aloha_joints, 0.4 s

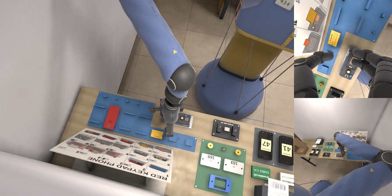R joints 109 47 -117 113 -72 0 -55, 733 -286 64, 12 -2 -99, -86 -50 -10, 50, tips 0 -37 160, 15 35 161, -15 35 161. Torso joints 616. Base. Camera 1007 -214 1012, -33 -20 -92, -46 89 -3
[1.909, 0.814, -2.040, 1.981, -1.248, -0.003, -0.960, 0.33, 0.000, -0.037, 0.160, 0.015, 0.035, 0.161, -0.015, 0.035, 0.161, 0.616, 0.000, 0.000, 0.000]

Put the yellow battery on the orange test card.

[1.882, 0.818, -2.008, 1.941, -1.261, -0.001, -0.495, 0.33, 0.000, -0.037, 0.160, 0.015, 0.036, 0.162, -0.015, 0.036, 0.161, 0.615, 0.000, 0.000, 0.000]
